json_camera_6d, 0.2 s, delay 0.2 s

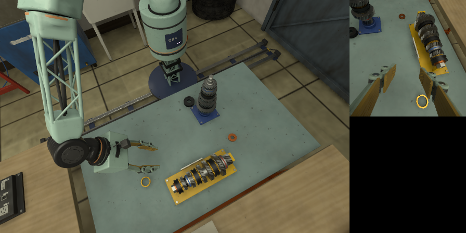R -95 176 726, 59 27 76, 14 90 -42, 69. Camera 1618, -7 -43 -90
{"arm": {"position": [-0.095, 0.176, 0.726], "rotation": [0.799, -0.355, -0.486, 0.141, 0.895, -0.423], "gripper": 0.069}}

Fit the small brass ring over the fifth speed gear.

{"arm": {"position": [-0.139, 0.263, 0.744], "rotation": [0.801, -0.349, -0.486, 0.122, 0.891, -0.438], "gripper": 0.069}}
